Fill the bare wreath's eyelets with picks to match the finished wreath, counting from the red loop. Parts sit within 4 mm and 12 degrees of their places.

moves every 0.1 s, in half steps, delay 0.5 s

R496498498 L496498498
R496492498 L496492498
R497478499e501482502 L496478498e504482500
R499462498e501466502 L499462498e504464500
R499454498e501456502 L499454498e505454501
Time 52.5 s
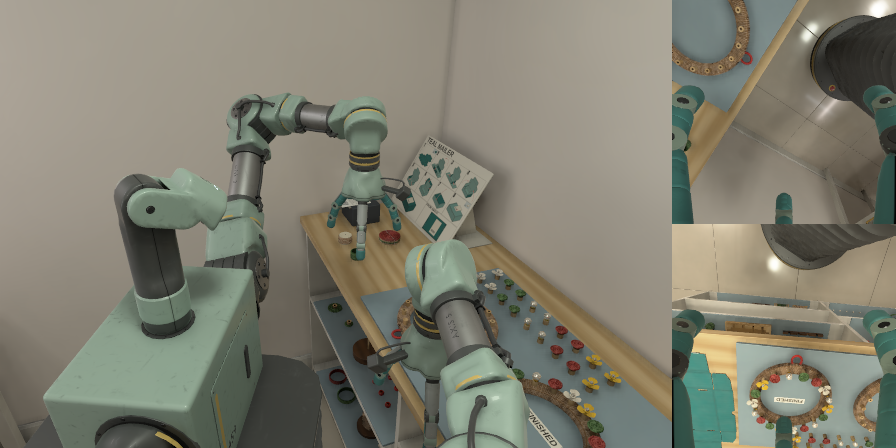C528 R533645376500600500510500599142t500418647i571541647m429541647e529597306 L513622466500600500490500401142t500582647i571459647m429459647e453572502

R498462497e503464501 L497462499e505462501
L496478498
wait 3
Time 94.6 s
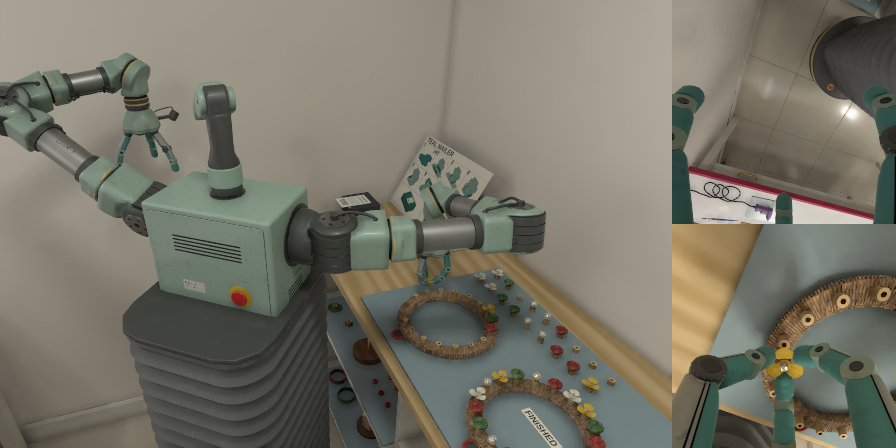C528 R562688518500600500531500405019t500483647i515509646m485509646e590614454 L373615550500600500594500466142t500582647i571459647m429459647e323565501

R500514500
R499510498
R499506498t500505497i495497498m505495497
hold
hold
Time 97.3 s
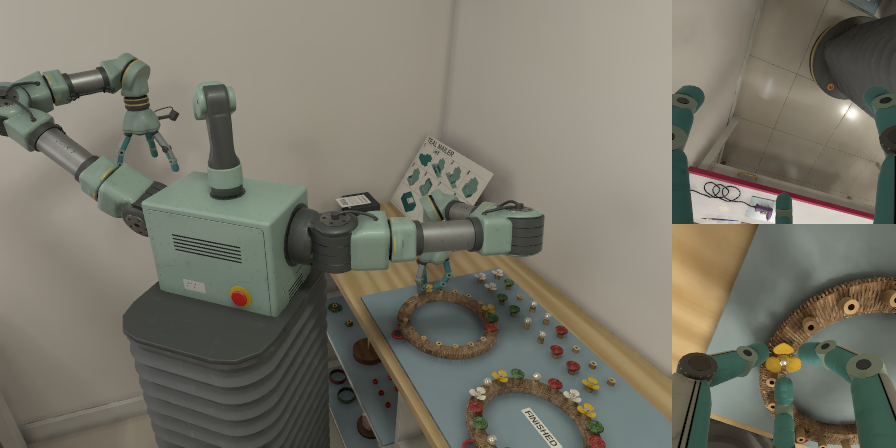C528 R562692518500600500531500405033t500475646i521512646m479512646e590616455 L373615550500600500594500466142t500582647i571459647m429459647e323565501

R632498525501486497500e496492528
R632498525501484497500
R632496525502484499500
R622498524502484499500
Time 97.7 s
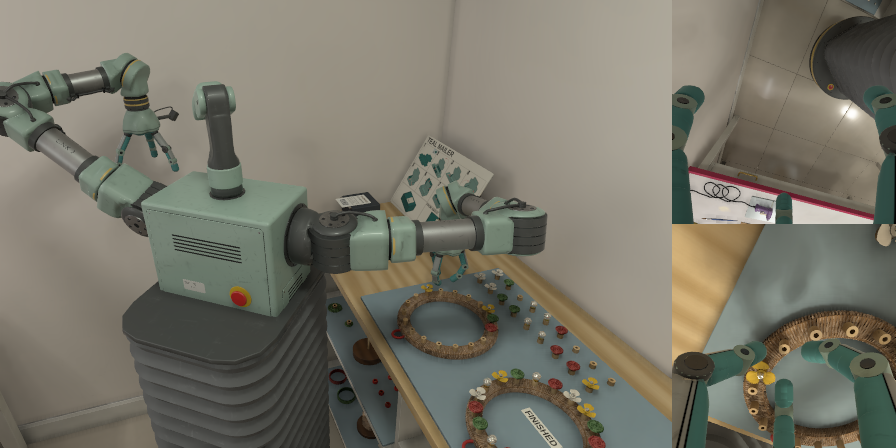C528 R578688521499600500538500408037t500474646i523513646m477513646e590614453 L373615550500600500594500466142t500582647i571459647m429459647e323565501

R610504520502486499500
R588512517501486497500
R566520512501486497500
R539522507501484497500
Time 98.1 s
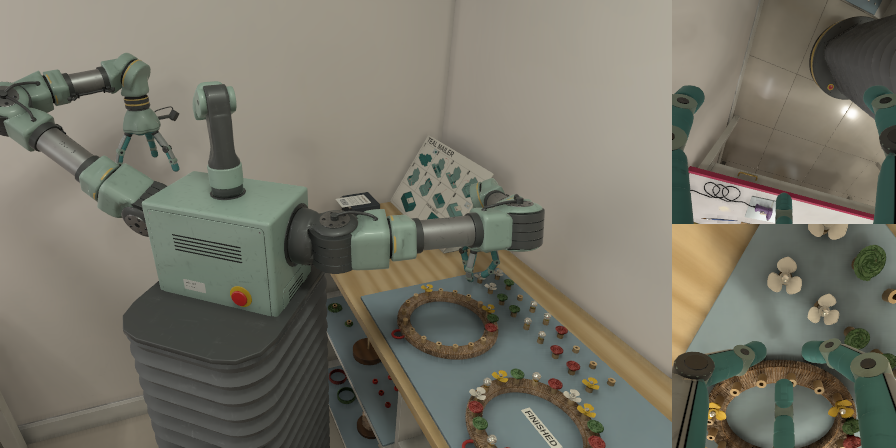C528 R598688525500600500545500411037t500474646i523513646m477513646e590613457 L373615550500600500594500466142t500582647i571459647m429459647e323565501

R522522501501486497500
R509514499499488498500
R502508499
R498502501500496500500
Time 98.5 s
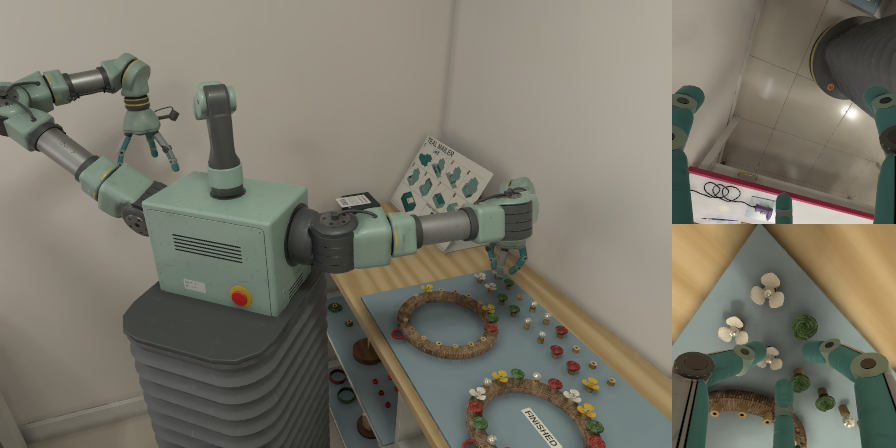C528 R618689529499600500553501415037t500474646i523513646m477513646e588614467 L373615550500600500594500466142t500582647i571459647m429459647e323565501

hold
hold
hold
hold
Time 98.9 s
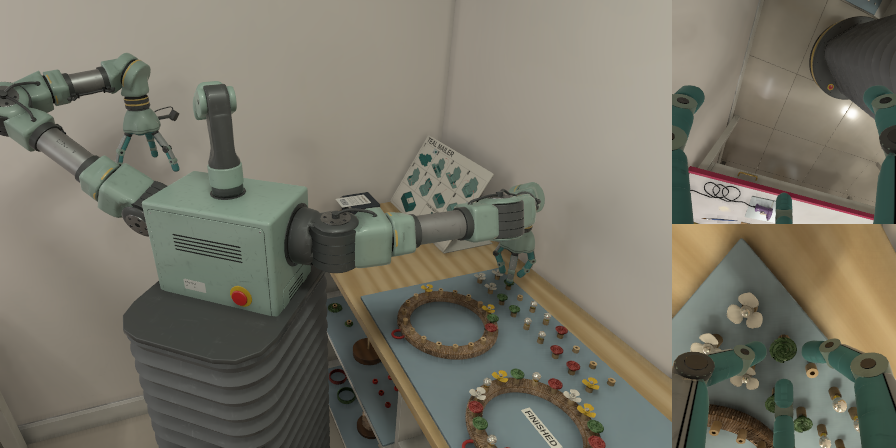C528 R624693530500600500560500420037t500474646i523513646m477513646e586617472 L373615550500600500594500466142t500582647i571459647m429459647e323565501

hold
R498496497
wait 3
R496510498
R496524498
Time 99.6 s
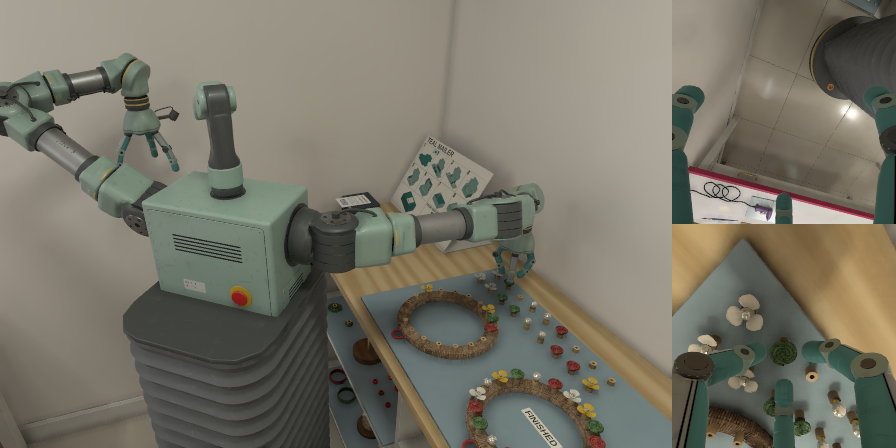C528 R624694531500600500561500421037t500474646i523513646m477513646e586618473 L373615550500600500594500466142t500582647i571459647m429459647e323565501

R496528498
R499520498
R499510498
R499502498
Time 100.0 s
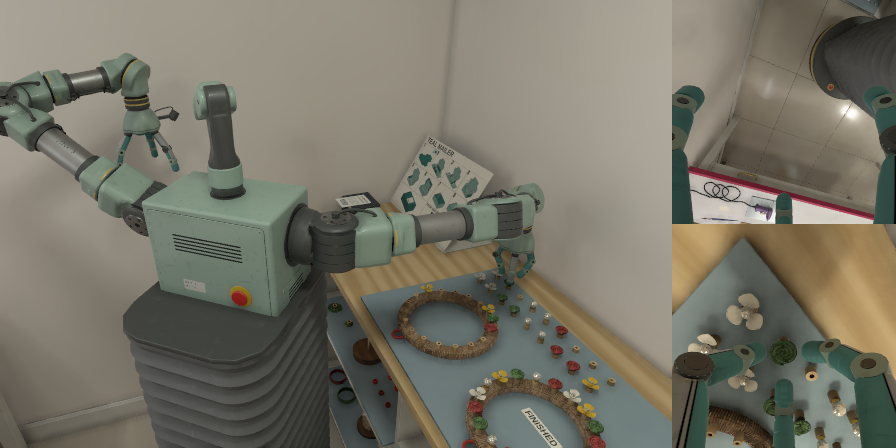C528 R624694531500600500561500421037t500474646i523513646m477513646e586618473 L373615550500600500594500466142t500582647i571459647m429459647e323565501

hold
Rt500503500i497498500m503498500
Rt500504500i496498500m504498500
Rt500504500m504498500
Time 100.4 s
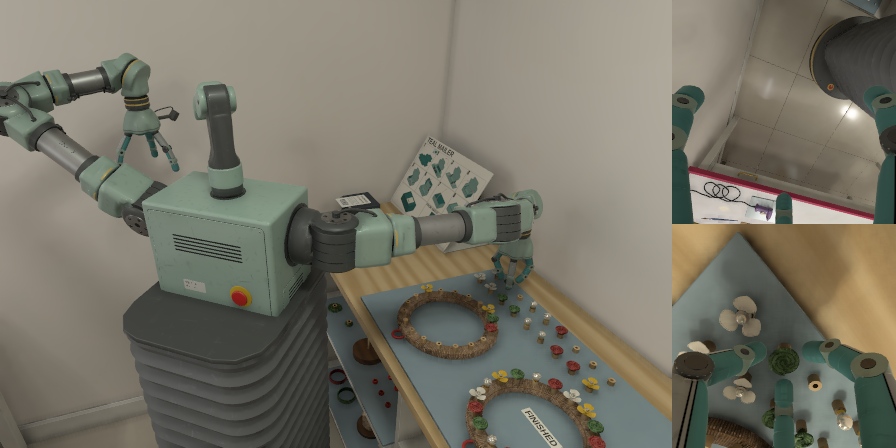C528 R623699530500600500561500421037t500474646i523513646m477513646e586620474 L373615550500600500594500466142t500582647i571459647m429459647e323565501

Rt500504500i496498500m504498500
Rt500502499i497498499m503498499
Rt500504498i494496497m506496497
R499494498
R499484498t500506498i493496497m507496497
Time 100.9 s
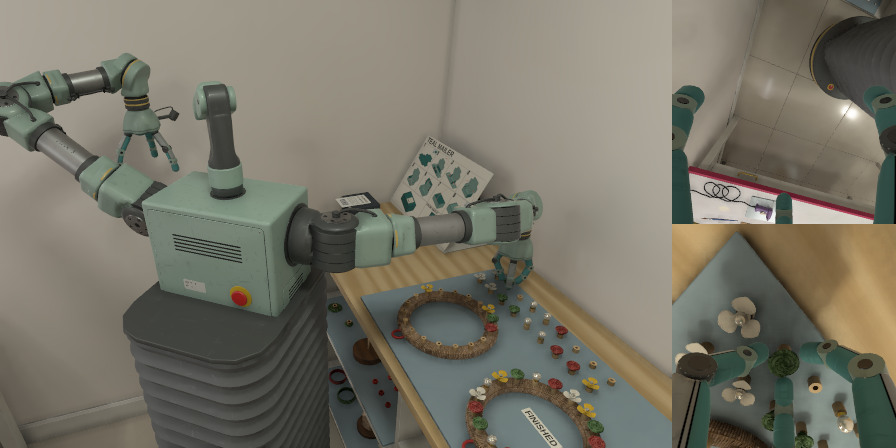C528 R623699531500600500561500421031t500477646i521512646m480512646e586621474 L373615550500600500594500466142t500582647i571459647m429459647e323565501

R499470498
R496458498
R492454495
R477452493
R458456488
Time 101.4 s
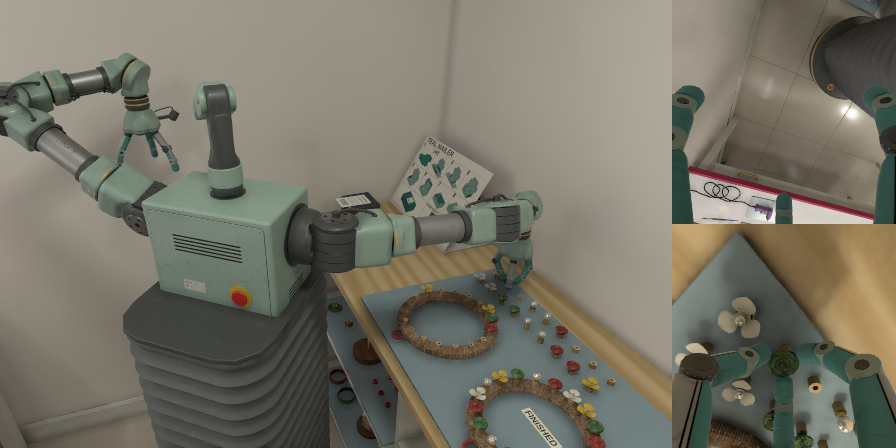C528 R623699531500600500561500421028t500478646i519510646m481510646e586620474 L373615550500600500594500466142t500582647i571459647m429459647e323565501

R431464483
R409476478
R393488474
R386494473
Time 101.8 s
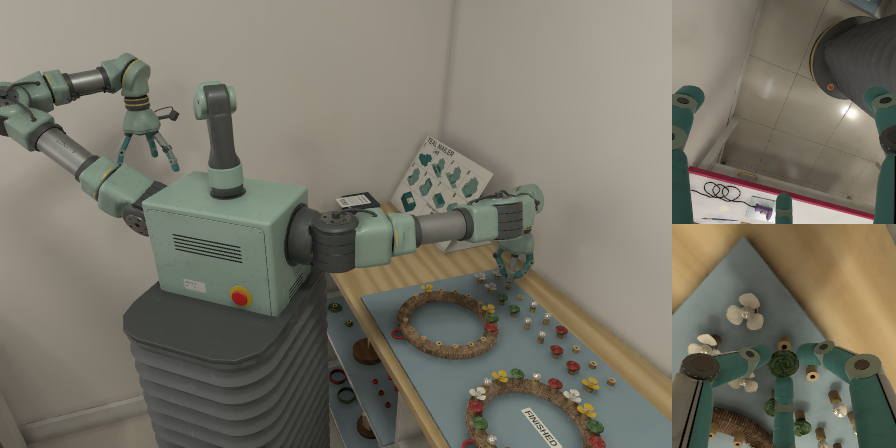C528 R623693531500600500561500421027t500478646i519511646m481511646e586617472 L373615550500600500594500466142t500582647i571459647m429459647e323565501

R383498473
R383498473
R386498473
R392496476
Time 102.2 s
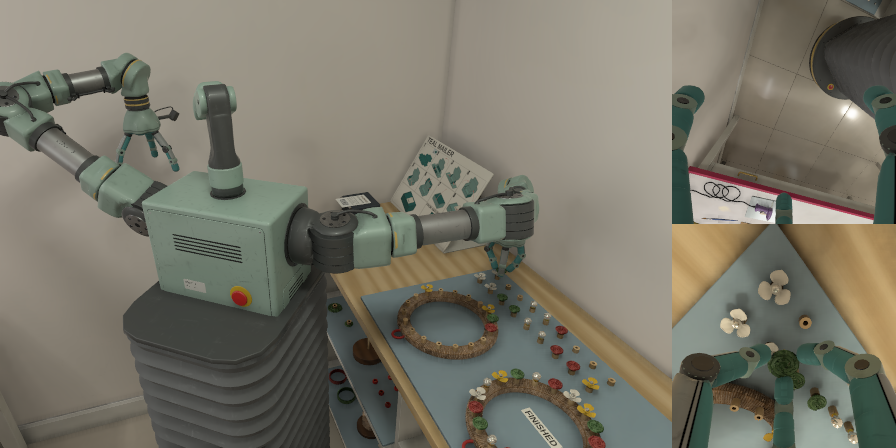C528 R613687528501600500561500421027t500478646i519511646m481511646e588613464 L373615550500600500594500466142t500582647i571459647m429459647e323565501

R408498479
R426498482
R447498485e499494503
R463498490
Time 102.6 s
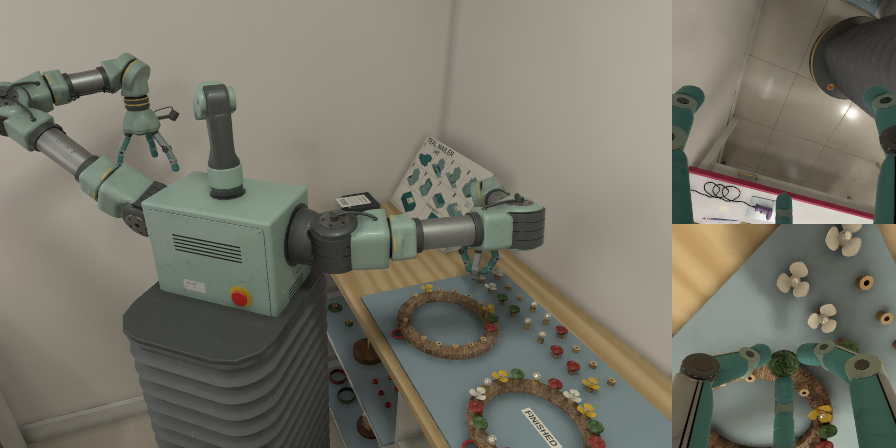C528 R594687524501600500561499421027t500478646i519511646m481511646e590613455 L373615550500600500594500466142t500582647i571459647m429459647e323565501

R478498495
R488498496i493498498
R493498497
hold
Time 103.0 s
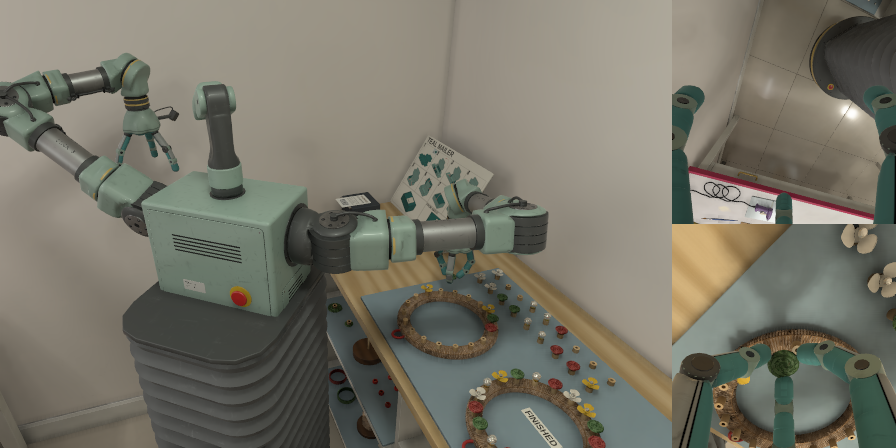C528 R575687520501600500561500421027t500478646i519511646m481511646e590613452 L373615550500600500594500466142t500582647i571459647m429459647e323565501

hold
hold
R499506498
R499514498
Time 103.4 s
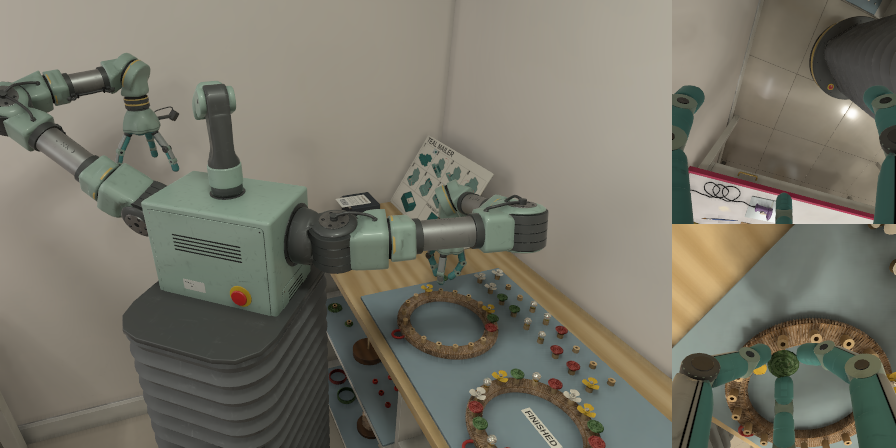C528 R572687519500600500561500421027t500478646i519511646m481511646e590612453 L373615550500600500594500466142t500582647i571459647m429459647e323565501

R499518498
R502516499
R501514497
R499510498
R499506498i494496497
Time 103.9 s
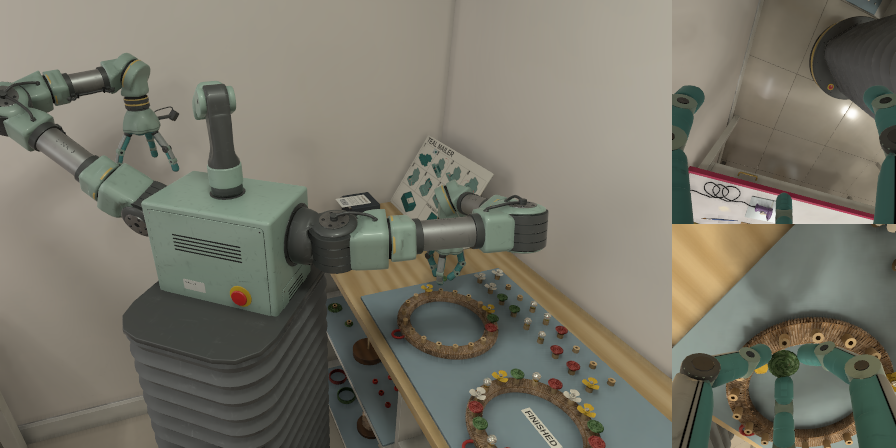C528 R571687519500600500561500421027t500479646i519512646m481511646e590612453 L373615550500600500594500466142t500582647i571459647m429459647e323565501

hold
hold
hold
R499504498
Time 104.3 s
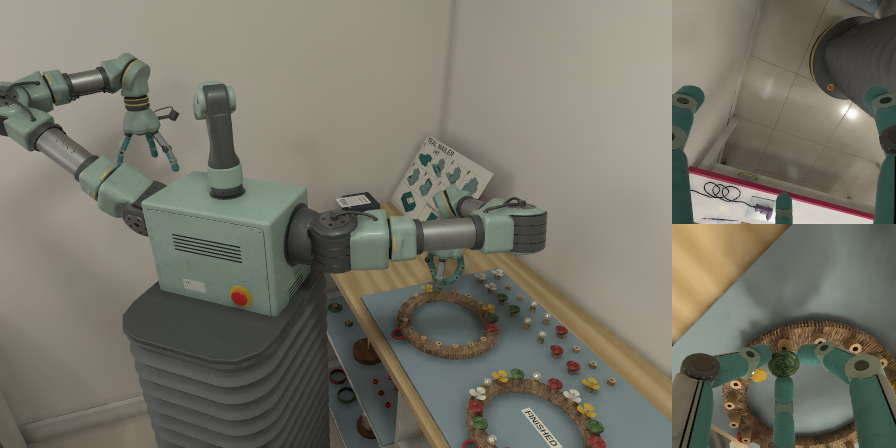C528 R572690519500600500561500421027t500479646i519512646m481511646e590614453 L373615550500600500594500466142t500582647i571459647m429459647e323565501

R499510498
R499512498
R499508498t500503499i495497498m506497498
Rt500501500i498499500m502499500
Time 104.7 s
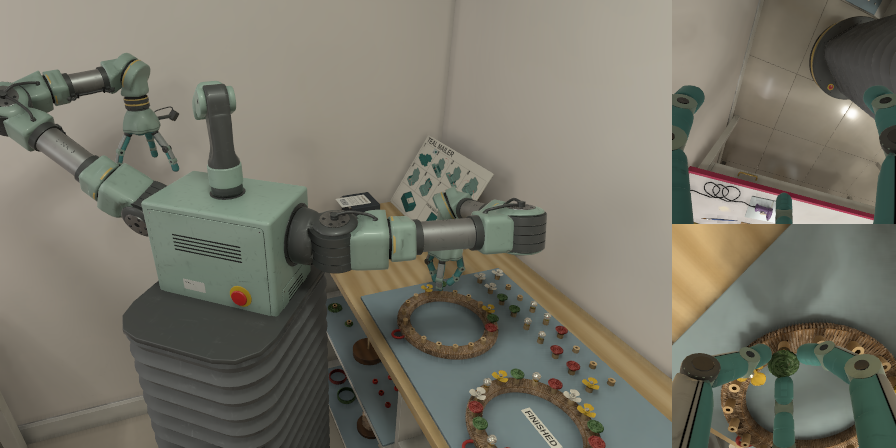C528 R572691519500600500561500421027t500479646i519511646m481511646e590614453 L373615550500600500594500466142t500582647i571459647m429459647e323565501

Rt500499500i501500500m499500500
R499498498t500498500i502501500m498501500
Rt500497500i502502500m498501500
hold
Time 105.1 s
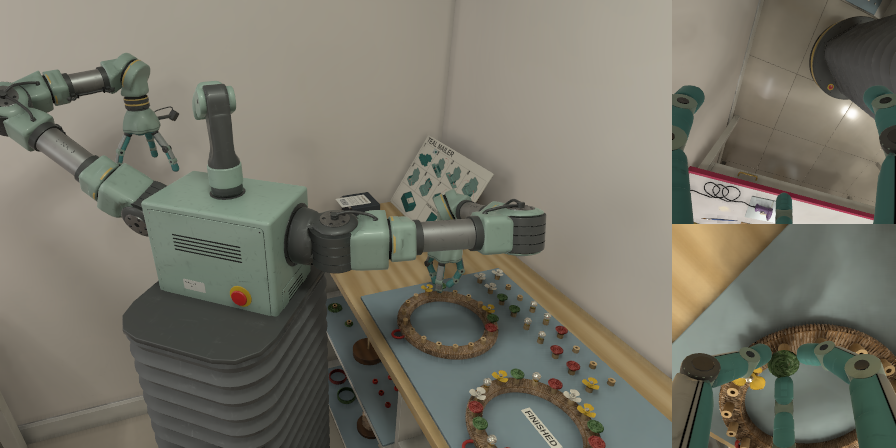C528 R572693519500600500561500421027t500479646i519511646m481511646e590615454 L373615550500600500594500466142t500582647i571459647m429459647e323565501

Ri501501500m498501500
Rt500499500i501500500
R499496498t500499500i501500500
R499486498i501500500
R501476497t500504500i497498500m503498500
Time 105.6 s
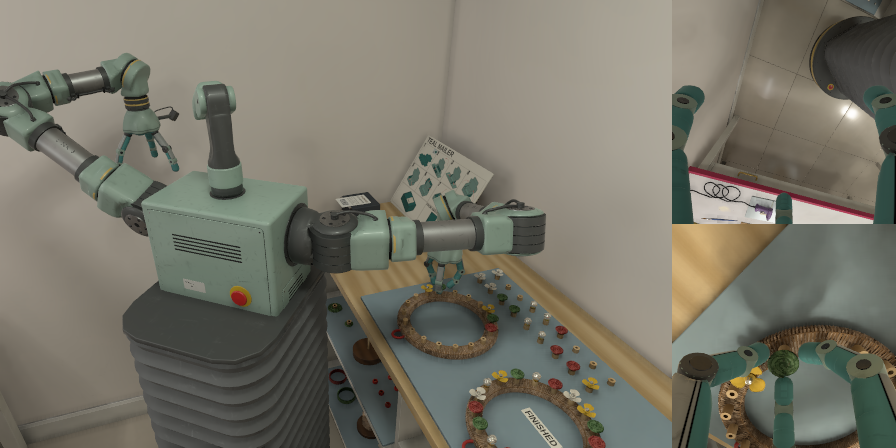C528 R572694519500600500561500421032t500476646i521512646m479512647e590615454 L373615550500600500594500466142t500582647i571459647m429459647e323565501

R515468493500504500500t500503499i496498498m504498498
R532466490500510500500t500503500i498498500m503498500
R561474484500516500500t500502499i497498499m504498499
R584484480500518500500t500505499i494497498m506497498
R605494472500520500500t500501500i499500500m501500500
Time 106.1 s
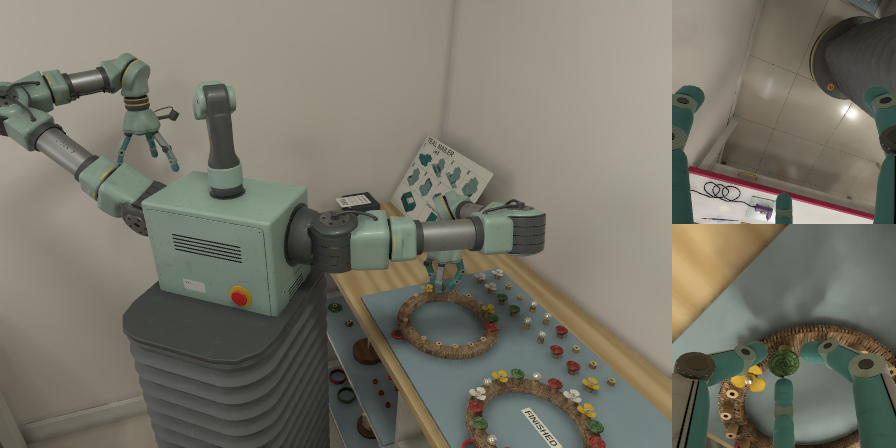C528 R571693519500600500561500421036t500474646i522513647m477513647e590615454 L373615550500600500594500466142t500582647i571459647m429459647e323565501

R618496471500522500500t500503499i496498498m504498498
R624498469502522499500t500498501i503502502m497502502
R626498468502522499500t500498501
R625498467500522500500
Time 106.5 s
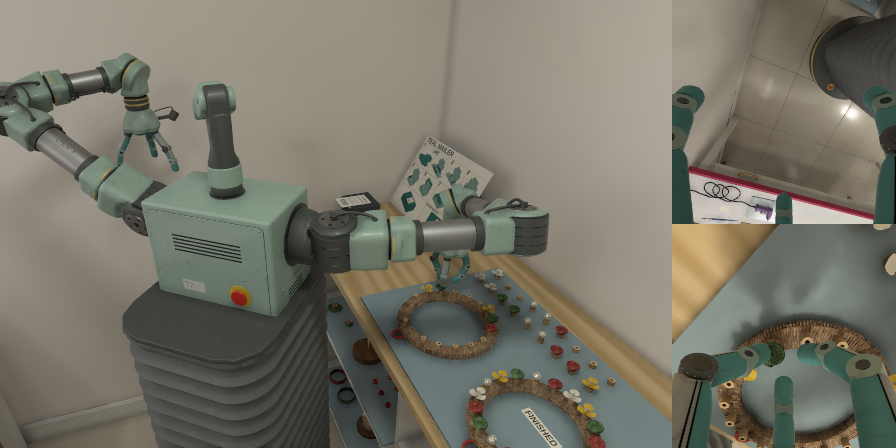C528 R576688518500600500558500418028t500478646i519511646m481511646e590613451 L373615550500600500594500466142t500582647i571459647m429459647e323565501

R623498468499522498500
R616500472499522498500
R606504474501522497500
R585512479501522497500
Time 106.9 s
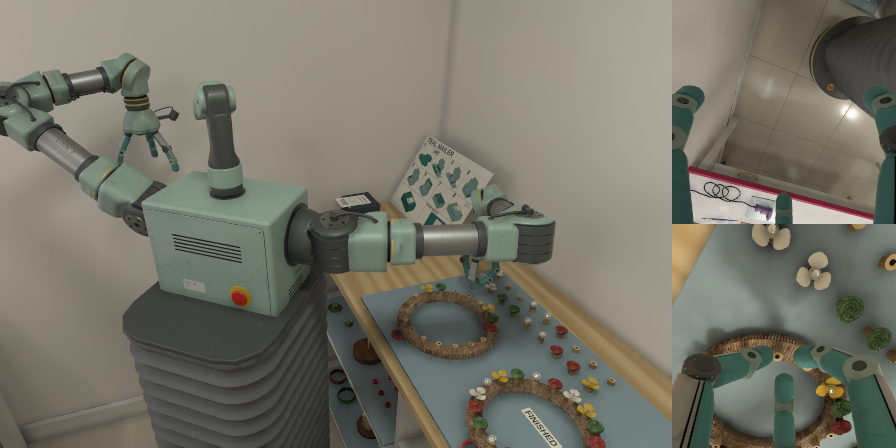C528 R596688513500600500547500412021t500480645i516509645m484509645e590614445 L373615550500600500594500466142t500582647i571459647m429459647e323565501

R564520482501522497500e498506532 Le501498502
R539524491499520498500
R519522493500520500500
R507516496500516500500
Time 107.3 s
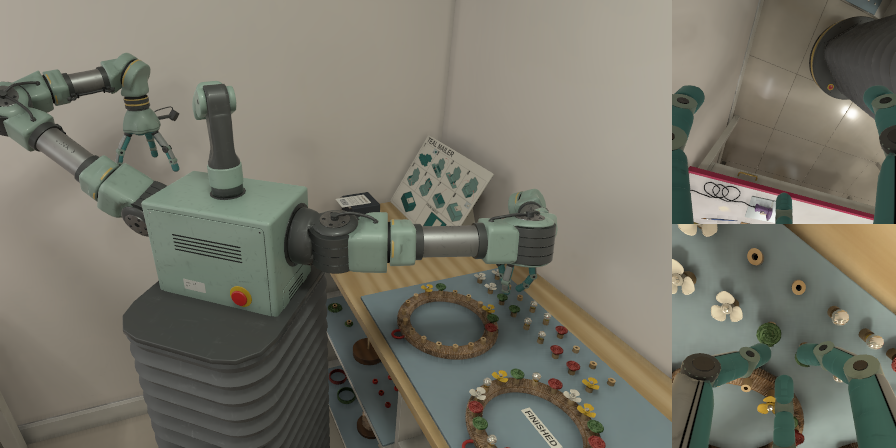C528 R618688508499600500534500406027t500478646i518511647m481511647e590615445 L373615550500600500594500466142t500582647i571459647m429459647e323565501

R501508497502512499500
hold
hold
hold
